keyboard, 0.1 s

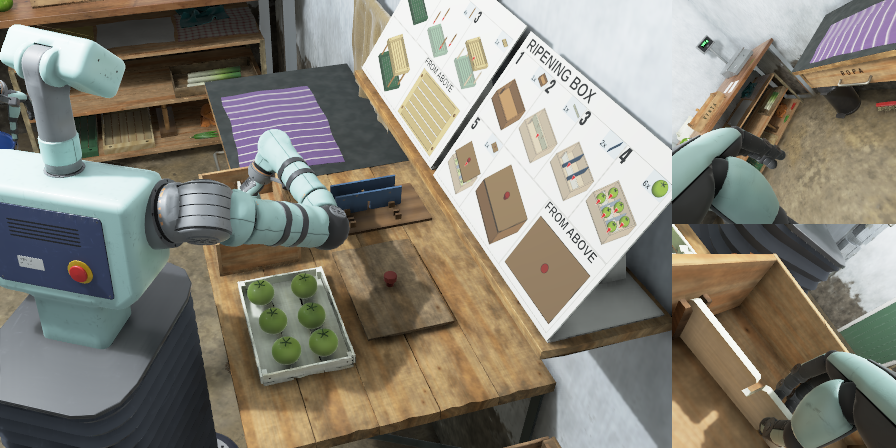R -212 1096 1372, 9 99 9, -93 11 -34, 11, tips 15 28 104, 20 52 103, 4 52 102. L -736 891 1466, 1 100 0, -15 0 -99, 81, tips 12 8 104, 18 -87 105, 3 -87 106. Base. Camera 1149, 0 63 78, 100 0 0

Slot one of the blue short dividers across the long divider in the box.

R> r10 z10 index -1 0 0
